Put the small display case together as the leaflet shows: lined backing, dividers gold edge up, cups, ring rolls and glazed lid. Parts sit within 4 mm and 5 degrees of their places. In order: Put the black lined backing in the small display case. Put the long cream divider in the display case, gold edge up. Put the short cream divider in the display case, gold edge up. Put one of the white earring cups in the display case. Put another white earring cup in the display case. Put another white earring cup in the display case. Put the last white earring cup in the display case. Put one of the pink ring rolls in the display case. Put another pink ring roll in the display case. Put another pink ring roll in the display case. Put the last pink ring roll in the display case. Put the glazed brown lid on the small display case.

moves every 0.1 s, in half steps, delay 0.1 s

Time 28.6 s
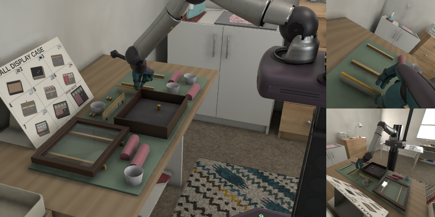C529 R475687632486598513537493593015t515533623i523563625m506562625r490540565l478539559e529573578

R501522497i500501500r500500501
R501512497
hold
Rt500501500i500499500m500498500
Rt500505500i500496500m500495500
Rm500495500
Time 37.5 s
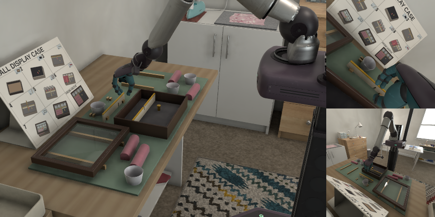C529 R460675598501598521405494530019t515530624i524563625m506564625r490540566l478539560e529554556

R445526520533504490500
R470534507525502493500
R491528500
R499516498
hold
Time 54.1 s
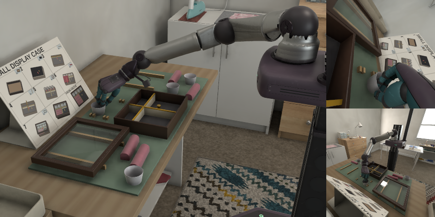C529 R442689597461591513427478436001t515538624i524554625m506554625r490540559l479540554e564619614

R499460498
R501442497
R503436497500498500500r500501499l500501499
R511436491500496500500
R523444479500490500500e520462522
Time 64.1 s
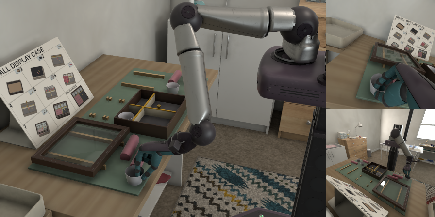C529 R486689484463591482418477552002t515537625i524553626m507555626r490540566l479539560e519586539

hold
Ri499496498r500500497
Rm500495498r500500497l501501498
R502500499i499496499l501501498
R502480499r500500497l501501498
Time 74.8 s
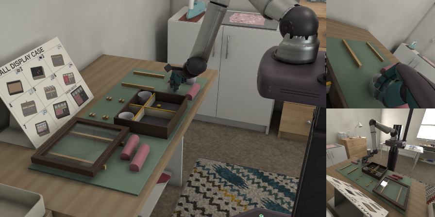C529 R515688633481596520478476595001t515538624i524555625m506553625r490540564l478539558e561566613

Rr500500497l501501498
Rl501500498
Rr500500497l500500498
Rr500501497l500500498
R501496497
R501478497r500501497l500501498
R501456497
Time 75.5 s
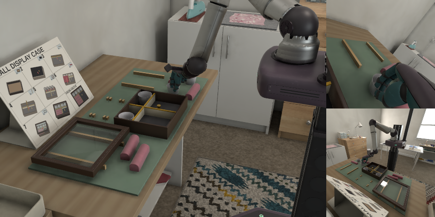C529 R515688633481596520478476595001t515539624i524556625m506553625r490541559l479540553e562565613

R501436497
R499430494r500501499l500501499
R489436479e516434476
R473446459
R452466430r500501499l500501499
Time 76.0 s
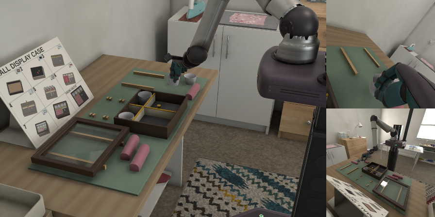C529 R514675631481596520478476595001t515539624i524556625m506553625r490542557l478541552e564552608

R437484407
R427498392e439508455
R425502389e437516456
R425502389
R424500387
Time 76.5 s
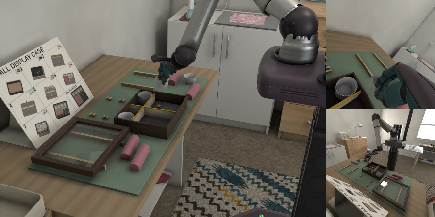C529 R499671611481596520478476595001t515539624i524556625m506553625r490543556l478542551e551554599

R424500387
R424502387e443526444
R425502389
R429502393
R443506414
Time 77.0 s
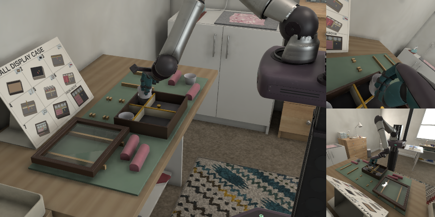C529 R482671587481596520478476595001t515539624i524556625m506553625r490543556l478542551e537561586

R458512435
R478512466
hold
R499502494
hold
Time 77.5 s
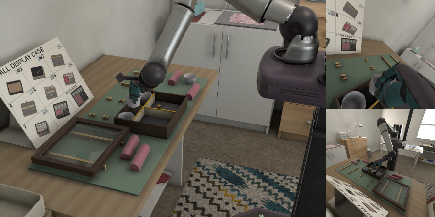C529 R474673576481596520478476595001t515539624i524556625m506553625r490543556l478542551e532564580

hold
hold
R499518498501496502500
R499536498499494503500
R499550498499492503500
R499552498
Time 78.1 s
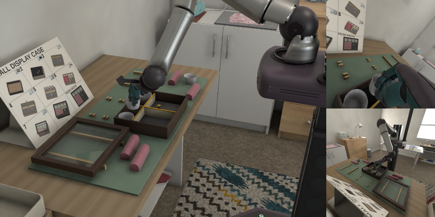C529 R474678576480596519476476594001t515539624i524556625m506553625r490543556l478542551e531568580

R499544498501496502500
R501536497500496500500
R501528497t500508498i499495499m500496499
R501524497
R501516497
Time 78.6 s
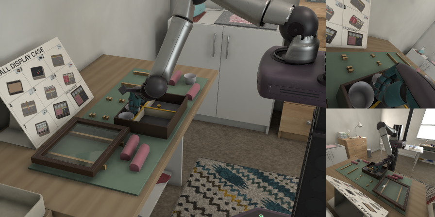C529 R474685576479596518473476593001t514538624i524555625m507553626r490543556l478542551e529573580

Rt500506498i499497499m500497499
R499502498t500502499i500499499m500499499
R500500500t500499500i500502500m500502500
R499500503t500497500i500504500m500504500
Rt500495500i500506500m500506500
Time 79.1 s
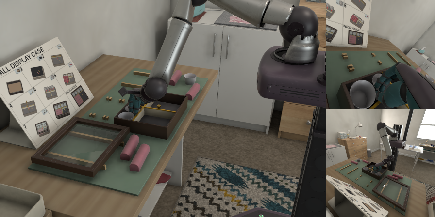C529 R474686577479596518473476593004t514536625i524557625m507555626r490543556l478542551e529574580

R501496502t501495500i500506500m500507500r500500503l501498503
R502490499i500503500r500499504l501497504e507492510
R503484497t501499500m500502500r500498507l500498504e508484509
R503480497i500499500r500499504l501498503
R503474497t500501500r500500504l501498503
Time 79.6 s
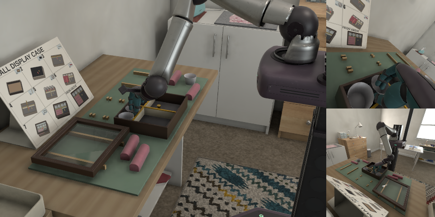C529 R474684577479596518473476593014t515532625i523561625m507561626r490541562l478540555e530572581

R504472498r500500502l501499503
R504480498
R501490497r500500502
Rl500500501
Rr500500502
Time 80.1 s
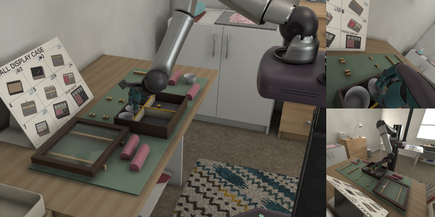C529 R474680577479596518473476593013t515533625i524561625m507561626r490541565l479538558e531569581

Rr500499501l500500501
Rl500501501
hold
hold
hold
R504502498
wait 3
R517502519502496499500t500497500i500503500m500503500
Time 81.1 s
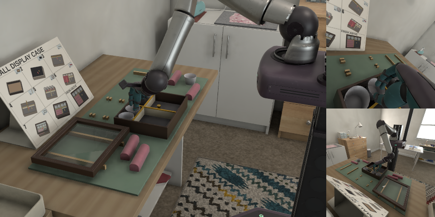C529 R474680577479596518473476593013t515533625i524561625m507561625r490540566l479539560e531569581

R535502544501488497500
R559500575502480495500
R571500591503476492500
R579500601504474489500e566450567
R581500604504472489500e571456567
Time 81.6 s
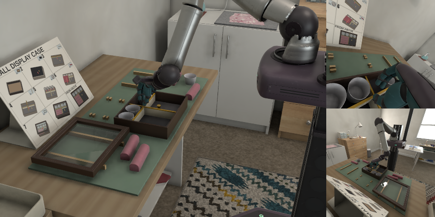C529 R486680592481597517460476588019t515530625i524564625m507564626r490540566l479539560e540562591

R583500605505472491500e577458567
R583502604507472490500e576462558
R583502604508472492500
R583500604508472492500
R583500604506472493500
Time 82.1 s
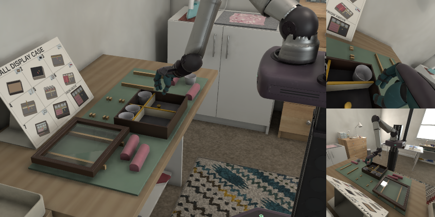C529 R504680616484597518440476576019t515530625i524564625m507564626r490540566l479539560e556555604

R583500604506472493500e596478554
R581500604508472492500e602482553
R581500604508472492500
R583502604508472494500
R583502604508472494500
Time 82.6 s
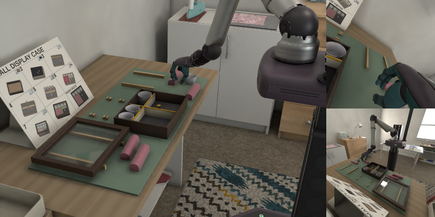C529 R522679639485597520424476560019t515530625i524564625m507564626r490540566l479539560e578553616

R583502604508472494500
R578500599508474494500
R567500584507478497500e616516526
R551500563505482498500e599516518
R531500536
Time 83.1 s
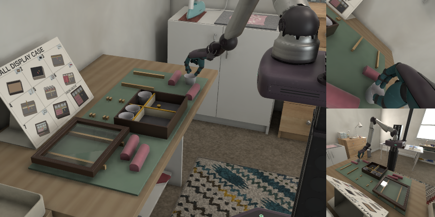C529 R538680660485596522413477544019t515530625i524564625m507564626r490540566l479539560e602556623

hold
R503500501
hold
hold
R501516497
R501530497
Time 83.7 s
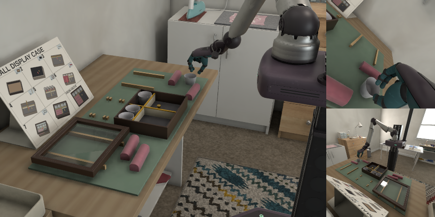C529 R540680662485596523412477542019t515530625i524564625m507564626r490540566l479539560e606558623

R500540496503500501500
R500538496
R500532496
R501524497
R501516497
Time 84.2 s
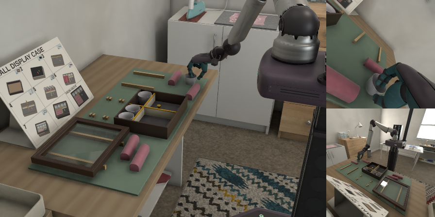C529 R540688662485596524412476542019t515530625i524564625m507564626r490540566l479539560e604564626

R502506499500500500500
R502502499
Rt500506500i500495500m500494500
hold
Rt500506500i500495500m500494500
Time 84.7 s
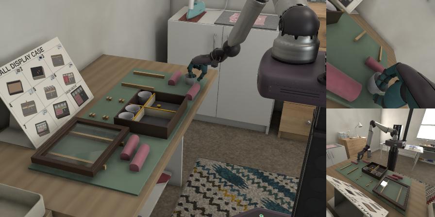C529 R540689662485596523412476542011t515534625i524560625m507560626r490540566l479539560e604565626

Rt500506500i500495500m500494500
Rt500505500i500495500m500494500
Rt500505500i500495500m500494500
Rt500502499i500497500m499498499
Rt500507498i500498499m499497498r500500499l500500499
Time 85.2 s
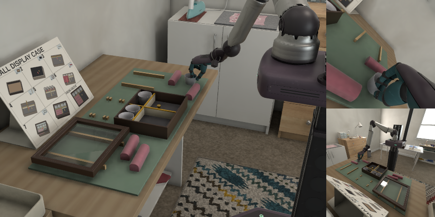C529 R540688662485596523412476542002t515537625i524555626m507554627r490540566l479539560e604565626

Rt501511496i499497498m499495497r500500497l500500497
Rl501500497
Rt501511496i499496498m500494497r500500497
Rt501510497r500500497l501501498
Rl500500498
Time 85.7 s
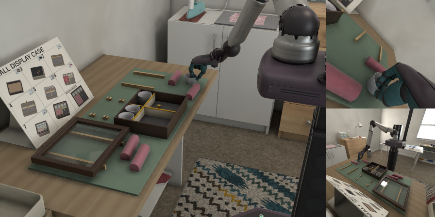C529 R540689662485596523412476542001t515539624i524555625m507554626r491540562l479539556e604565626

Ri499496499r500500497l500500498
Rr500500497l500500498
hold
R501496497r499501497l500501498
R501478497
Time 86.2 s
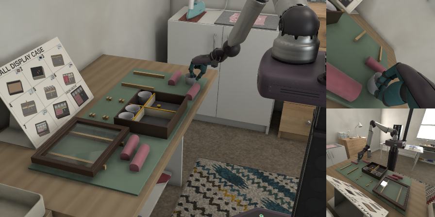C529 R540688662485596523412476542001t515539625i523555625m507554626r491540559l479540553e604565626

R501456497
R501436497r500501499l500501499
R498430495500498500500
R486436482500492500500
R470446465500482500500r500501499l500501499
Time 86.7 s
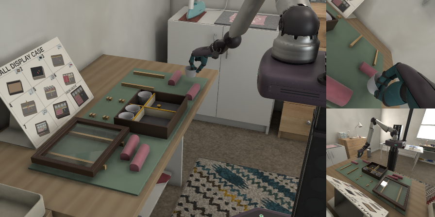C529 R539676661484596523412476540001t515539625i523555625m507554626r490541557l478541552e605554622

R451468443500472500500e515478489
R436484428500462500500
R426496417500456500500
R422498412500454500500
R421500410500454500500
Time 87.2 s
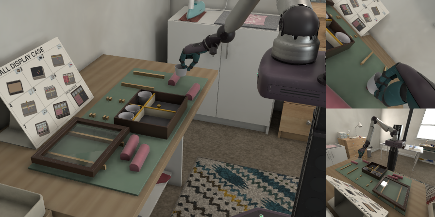C529 R525671646479596518404476515001t515539625i523555625m507554626r490542556l478542551e606554622

R421502410500454500500
R422502412500456500500
R422502412498456501500
R422500412498456501500
R421502410500454500500
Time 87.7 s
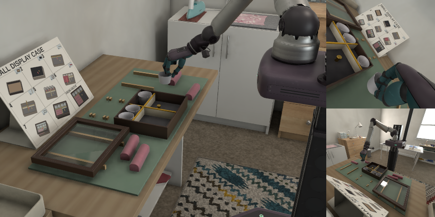C529 R507671627474596510405476482001t515539625i523555625m507554626r490542556l478542551e598558623

R421502410500454500500
R421500410500454500500e386482460
R423500414500454500500e394488457
R424500417500456500500e400496456
R440506432500462500500
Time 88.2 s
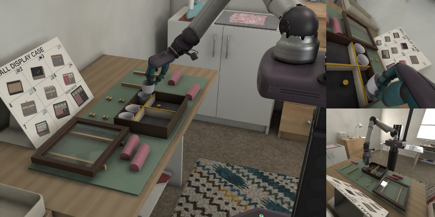C529 R489672609472596501417477450001t515539625i523555625m507554626r490542556l478542551e574557616

R457512451500472500500
R480512474500484500500
hold
hold
R501500497
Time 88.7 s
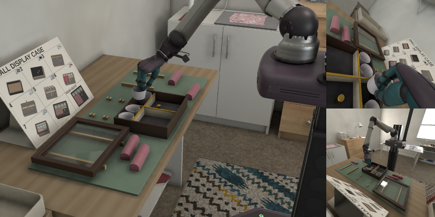C529 R483673602473596497424477439001t515539625i523555625m507554626r490542556l478542551e565558612

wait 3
R501518497501498502500
R501536497
R501552497502496504500
R501554497
R501546497502498504500
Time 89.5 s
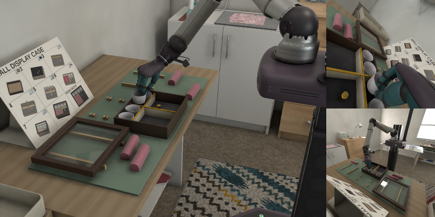C529 R483680602471596497425476438001t515539625i523555625m507554626r490542556l478542551e564565615

R501536497e503530512
R502528499
R502524499
R501516497
Rt500508497i500498499m499495498r500501500
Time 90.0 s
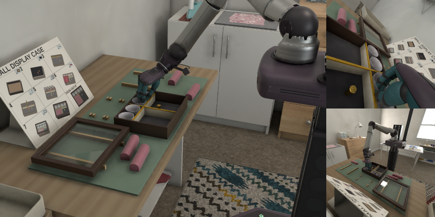C529 R483686602470596497426475438001t515539625i523555625m507554626r490542556l478542551e564571617

Rt500503500i500499500m500498500
R498502496t500499500i500501500m500501500r500499500
R498502495t500497500i500503500m500503500r500499500
R498502495t500495500i500505500m500505500
R499496494t500494499i500507500m500507499r500499504l501498502
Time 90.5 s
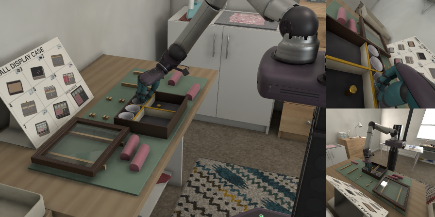C529 R483687602471596497426475438006t515536625i524557625m507557626r490542556l478542551e564571616

R500490496t500496499i500503500m500505499l501497504
R503484497m499502499r500499507l500498504
R503480497l500499503
R503474497t500501500r500500504
R503470497l500500502
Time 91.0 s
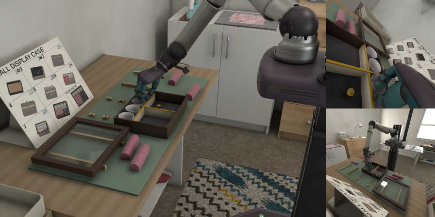C529 R483683602471596497426475438014t515532624i524561625m506561625r490540563l478539555e565568616

R501478497r500500502
Rr500500502l500500502
hold
Rl501500502
hold
R504500500t500493500i500507500m500506500
R516492506499508498500t500484500i500516500m500516500l500500501
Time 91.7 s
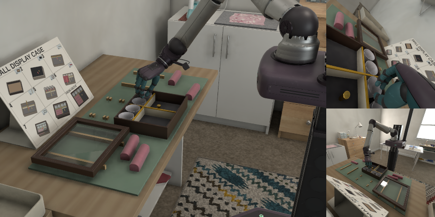C529 R483680602471596497426475438013t515533624i524561625m506561625r490540566l479540559e565565615

R531486517500518496500
R550486530499528494500m500510500e559470520
R563492540499536492500t500496500
R572498545498540490500
R575500546498542490500
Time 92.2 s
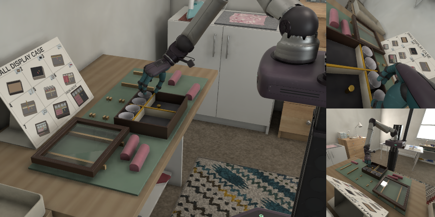C529 R492678608474597501415478452044t515517624i524576625m506577625r490540566l479539559e577561619

R575500546498542490500
R576502548496544491500
R576502548496542491500e605506521
R577502545494542492500e572484505
R574500544494542492500e529456485
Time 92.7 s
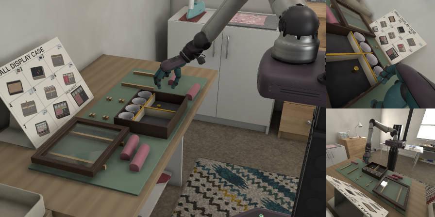C529 R509678619483598505403484483045t515517624i524576625m506577625r490540566l479539559e599562625

R575500546494542492500
R576502548494542492500
R576502550494544492500
R574502548493544494500
R568506545493542494500
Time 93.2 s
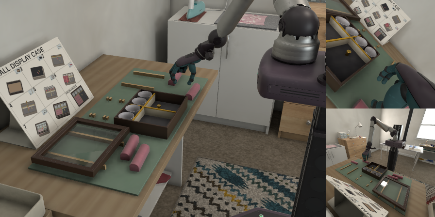C529 R526678630490599504402490516045t515517624i524576625m506577625r490540566l479539559e598551620

R552514534494534496500
R532522519496524495500
R514518507498514496500
hold
hold
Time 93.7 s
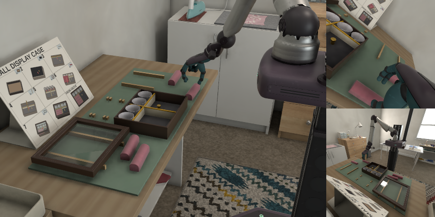C529 R535681636494600502407493536045t515517624i524576625m506577625r490540566l479539559e596550619

hold
R501518497
R502536499
R502550499501500502500
R502548499
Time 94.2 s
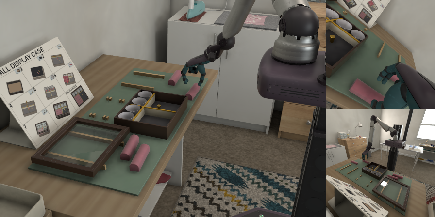C529 R535684636494600502407494536045t515517624i524576625m506577625r490540566l479539559e594554621

R501540497
R501532497
hold
R501510497
hold
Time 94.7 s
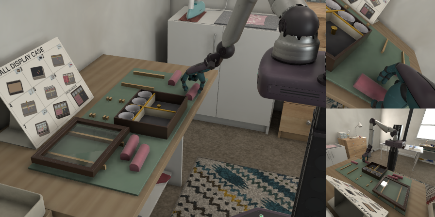C529 R535692636493600503407493537045t515517624i524576625m506577625r490540566l479539559e592560623

Rt500506500i500495500m500495500
hold
hold
Rt500504500i500496500m500495500
Rt500503500i500496500
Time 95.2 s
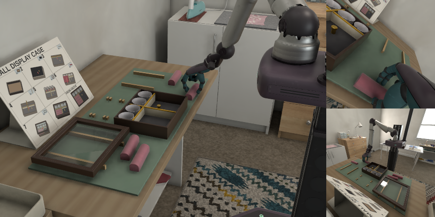C529 R535692636493600503407493537035t515522624i524572625m506572625r490540566l479539559e592560623

Rt500503500i500496500m500496500
Rt500499500i500495500m500495500
Rt500503500i500499500m500499500
Rt501508498i500498499m500498499r500500498l500500498
Rt501514497i499497499m500497498r500500497
Rt501512497l501500497
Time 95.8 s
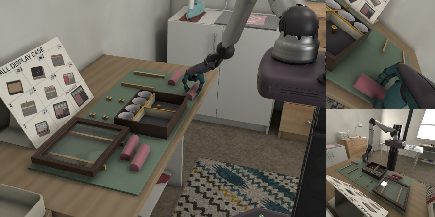C529 R535692636493600503407493537029t515524624i524569625m506569625r490540565l479540559e592560623

Ri499494499m500494498r500500497
Rt501510498r500500497l501501498
Rl500500498
Rr500500497l500500498
hold
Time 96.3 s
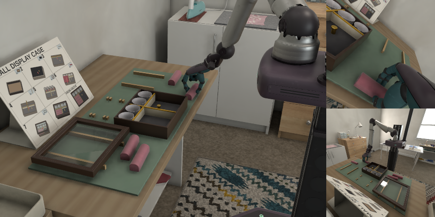C529 R535692636493600503407493537028t515525624i523568625m506568625r491540560l479540555e592560623

R501496497r499500497l500501498
R501478497
R501456497
R501438497r500501498l500501498
R499434494
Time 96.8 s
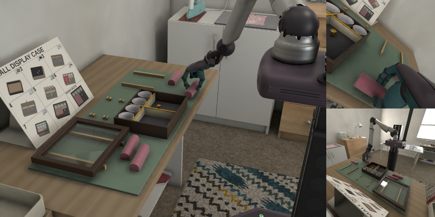C529 R535685636493600503407493537028t515525624i523568625m506568625r490540558l478541553e594554621

R492438477
R481448456498500501500r500502499
R465466426496498502500
R453484403495498502500
R444496387
